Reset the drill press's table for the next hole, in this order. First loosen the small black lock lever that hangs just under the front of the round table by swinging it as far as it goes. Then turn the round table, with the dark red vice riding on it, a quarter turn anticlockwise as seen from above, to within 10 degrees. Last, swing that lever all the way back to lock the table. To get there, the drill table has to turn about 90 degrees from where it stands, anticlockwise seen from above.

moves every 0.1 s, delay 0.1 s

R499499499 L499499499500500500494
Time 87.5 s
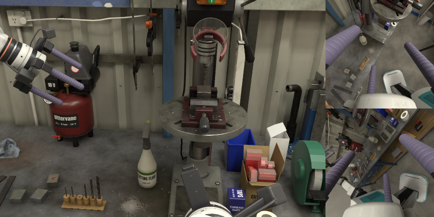C527 R517595347510552585597512481116e519621215 L442587457574562527551474418116e328618451

L504506499498499500500
L511517499495497499484
L519528500493495499500
L525536501490493500490
L527540501489492501500
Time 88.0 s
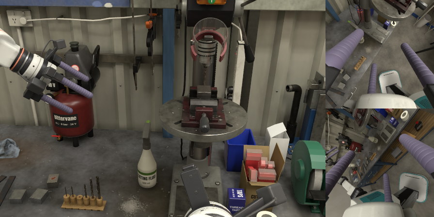C527 R517595347510552585597513481116e519621215 L449596457573564526556467424095e329619451

L527541500489491501490
L527541500490490500500
L528541500491489498491
L528539501492489495500
L528537501494489491493
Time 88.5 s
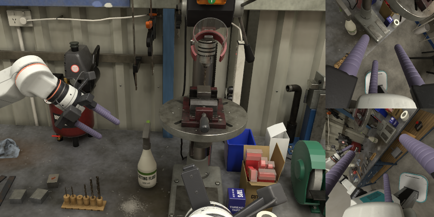C527 R517595347510552585597513481116e519621215 L465620458568569526569453445071e333618454

L527533502496490487500
L525529502498491485494
L523524502500492484500
L522519501501493483496
L522515500502494483500
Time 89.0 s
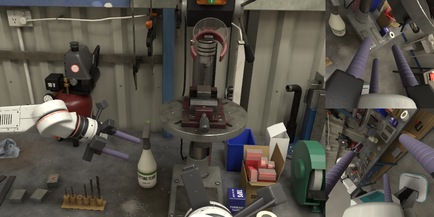C527 R517595347510552585597513481116e519621215 L480637459578553535563433460054e336622456

L520512499503495484500
L519509498503497485500
L520506498503498486500
L520504497504498487500
L521503497505498488496
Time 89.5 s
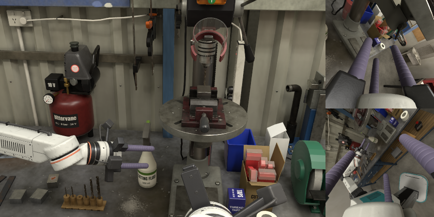C527 R517595347510552585597513481116e519621215 L492644458586528542545420461054e342623459

L524501496505499487500
L526500495506499487500
L525499495506499488500
L523497494505500490500
L514497495503500494500e521506505
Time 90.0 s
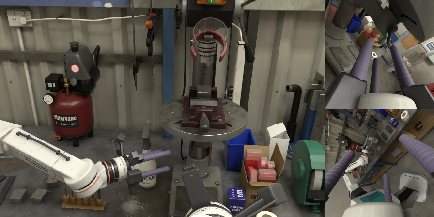C527 R517595347510552585597513481116e519621215 L506645456589504546527415454050e359624464

L504498498
hold
hold
hold
hold
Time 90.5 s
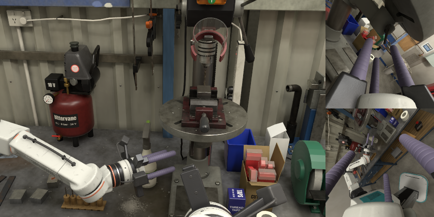C527 R517595347510552585597513481116e519621215 L509644455589500546524415453050e364625466

hold
L498498499
hold
hold
hold
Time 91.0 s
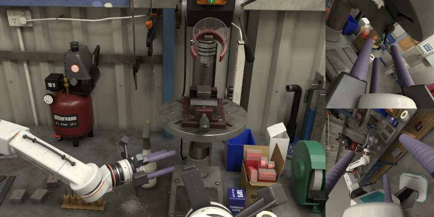C527 R517595347510552585597513481116e519621215 L509644455589500546524415453050e364625465

L499500500
L502500501500501500500
L510501501500503500500
L519502502500505499500
L527503504500507499500
L529504506500507500500
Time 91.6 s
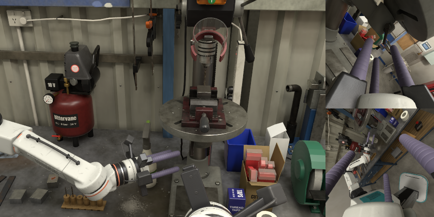C527 R517595347510552585597513481116e519621215 L514645455591500542522415452050e367626466

L525504508500507500500
L518503511500505500500
L509504513
L503505514
L500506515
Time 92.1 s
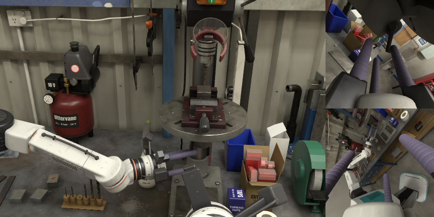C527 R517595347510552585597513481116e519621215 L526648460595500533517415450050e374627467

L500507516500500500500
L499509516
L499509515
L499507515
L498504514
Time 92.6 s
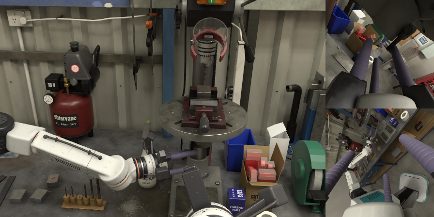C527 R517595347510552585597513481116e519621215 L528652467595500532517415449050e373629467

R498499499 L498500515
L498498515
L498495515
L497494515e497504500
L497494515e498507500
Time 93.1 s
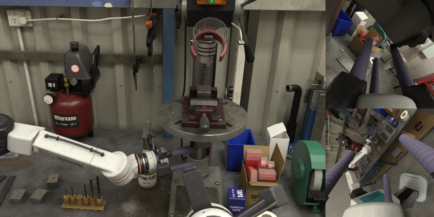C527 R517595347510552585597513481116e519621215 L529652473595500531517416449050e373630467

L498493514e500505500
L498492512e500505500
L498492512
hold
hold
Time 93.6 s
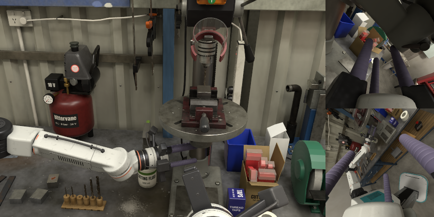C527 R517595347510552585597513481116e519621216 L529652476595501530517416448049e371633467

hold
L497500501
L495506492
L487509487
L479506488500499499503
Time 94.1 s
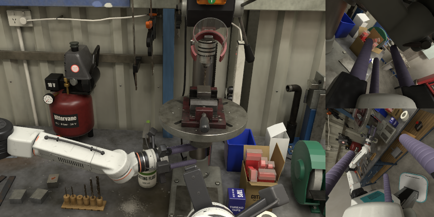C527 R517595347510552585597513481116e519621216 L528653475595500532517416449050e372634467

R497498498 L467500486503500500500
R498499499 L458496483506502502507
L453490482508503502500
L452485483510503503505
R499499500 L455477485512503504500
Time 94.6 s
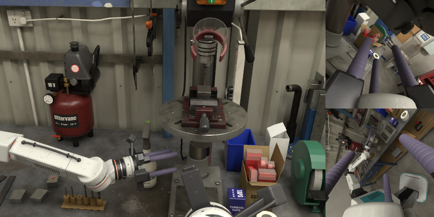C527 R517595347510552585597513481116e519621216 L509653468595499530518420442057e353635464

L461469487513504503506
L474463492512504503500
L486460497510503503500
L494459500508502502505
R500500499 L498460502508502502500
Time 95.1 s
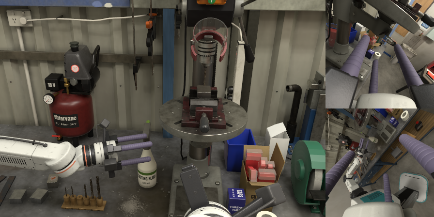C527 R517595347510552585597512481116e519621216 L492637463597499525518436426068e332633455

L501460503508502502500
L512466504507502502500
L526474507506502502500
R500499499 L531485507505501501500
L528494506503500500460
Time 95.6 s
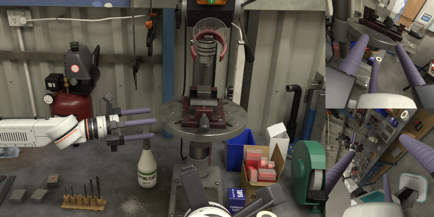C527 R517595347510552585597512481116e519621216 L497618465598500521518447417073e338627457

L517498503501500500460
L506499501501500500460
L500499500501500500476
hold
hold
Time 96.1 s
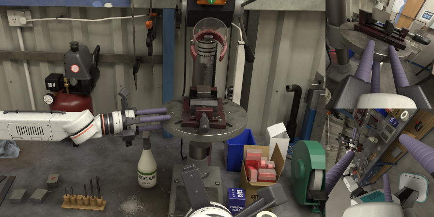C527 R517595347510552585597513481116e519621216 L506617467598500521518450415039e346624460

L500499496500495500500
L502499491500490500500
L504499488500487500500
L505499486500486500500
L506499485500486500500e533479506
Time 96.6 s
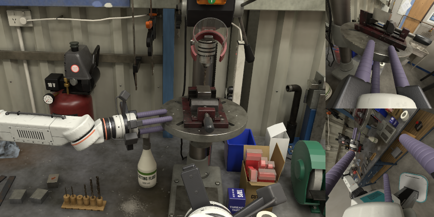C527 R517595347510552585597513481116e519621216 L507617465594500533529450418039e350622462

L508499485500486500500e538469504
L509499485500487500500e541464500
L510499486500487500500e545464496
L511499486500487499500e548467494
L512499487500487499500
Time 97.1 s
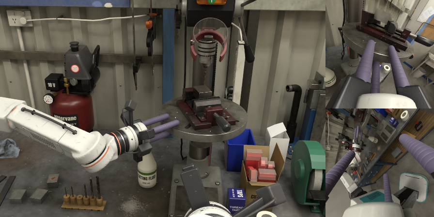C527 R517595347510552585597512481116e519621215 L510617458580500561552450431039e371605462

L513499487500487500500
L514499488500488500500
L514499489500488499500
L515499490500487499500
L516499491500487500500
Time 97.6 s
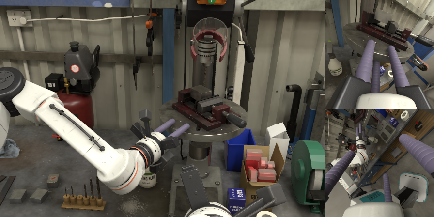C527 R517595347510552585597512481116e519621215 L515617452557500582571450450039e400588452

L517499492500487500500
L518499494500486500500
L519499495500485499500
L519499497500485499500
L519499498500486500500
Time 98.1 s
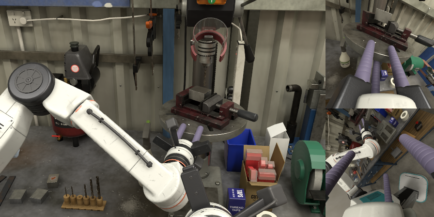C527 R517595347510552585597512481116e519621215 L523617448526500596584450477039e427579431

L518499500500486500500
L518499502501487500500
L516499503501488500500
L515499504501489500500
L514499505500490500500
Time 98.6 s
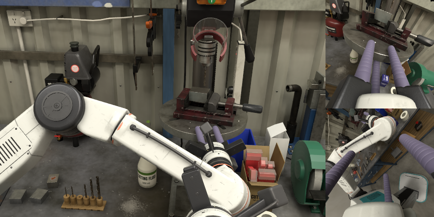C527 R517595347510552585597513481116e519620216 L532617446493500600586450506039e448583410

L512499506500491499500
L508498505501495499500
hold
hold
hold
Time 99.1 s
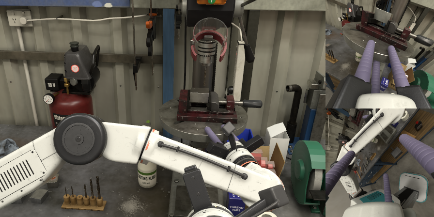C527 R517595347510552585597513481116e519620216 L537617446475500597584450521039e458592398

L500498504
L500498503500502500536
L500498502
L501498500
L501499497
L500500489500504499500
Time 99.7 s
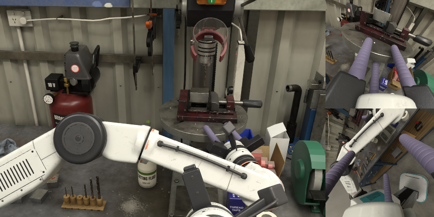C527 R517595347510552585597513481116e519620216 L538616447476500597584450520066e458592398

L500499479499507497500
L499501474498510496500
L497505471498513496500
L492512478497514495495
L486518491497514495500
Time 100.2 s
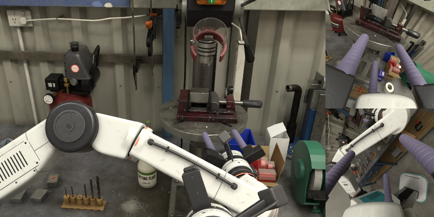C527 R517595347510552585597513481116e519621215 L538618435492503600584446508075e453586401

L482523500498514496491
L478526504498514495500
L476527505497514495496
L474529505497514495500
L473531505497515495496
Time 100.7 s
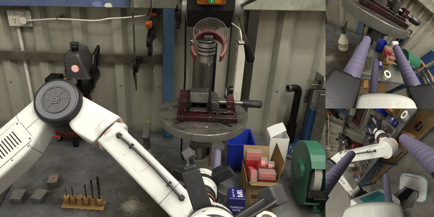C527 R517595347510552585597513481116e519621215 L529631433521507597578438487062e441584421

L474531508497516495500
L476529511497516495500
L481525515497516494500e463522539
L487521519497517494496e458517534
L493516524498516495500e454514530
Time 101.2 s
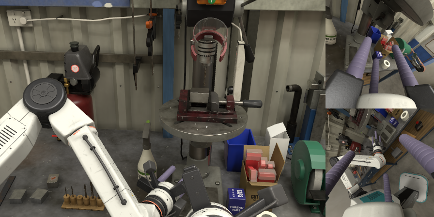C527 R517595347510552585597513481116e519621215 L516647438551509585564429469058e423594445

L497512528498516495500e453513525
L501508530497515495500e450516524
L504505531497514495500e451523522
L505505532498514496500
L505504533498515496497
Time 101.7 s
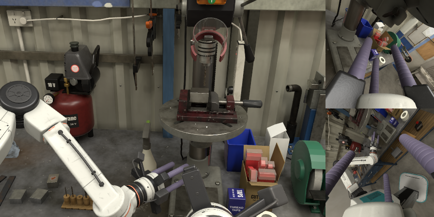C527 R517595347510552585597513481116e519621215 L516654453575507566545422457054e397603460

L504503533498514495500e458523510
L504503533498514495500e469512504
L506503533498515495500e473512503
L507502531498514496500e476522504
L508500526499510497500e486526504
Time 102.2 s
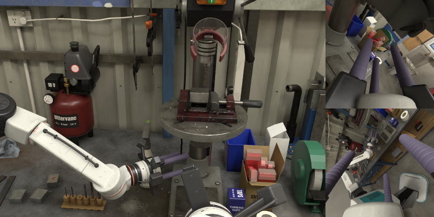C527 R517595347510552585597513481116e519621215 L520656471590502544526417451051e377613465

L509497520500506498500e492529504
L510495517500504499500e496530503
L511494515500503499500e503522502
L513492512500501499500e508513502
L510493507
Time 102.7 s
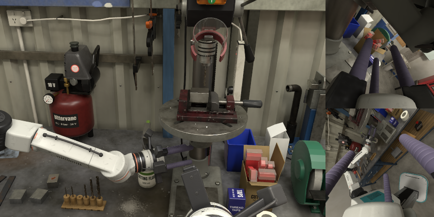C527 R517595347510552585597513481116e519621216 L526656482595500532517415450051e372627466

hold
hold
hold
L499498500
hold
hold
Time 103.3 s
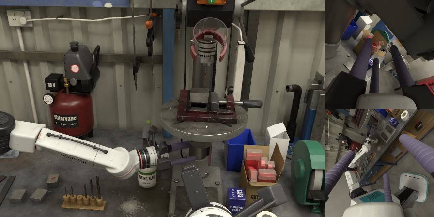C527 R517595347510552585597513481116e519621215 L529655484595499532517415450051e374628467

L499498500
hold
hold
L498495498
L498491496e499500500
L498488495e497500500
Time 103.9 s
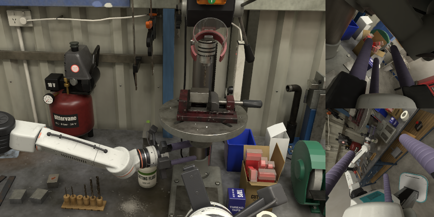C527 R517595347510552585597513481116e519621215 L529654484595499532517415450051e374628467

L498488494499500501500e498499500
L498488490e498500500
L498487486
L497487481
L497488478e502503500
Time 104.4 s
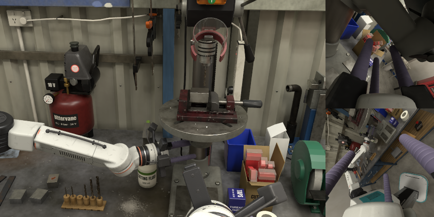C527 R517596348510553585597513481116e519621215 L529652482594502533519415451048e372628467

L497491478e503506500
L498494475e501508501
L498494475e502506501
L498494477e506504500
L499492477
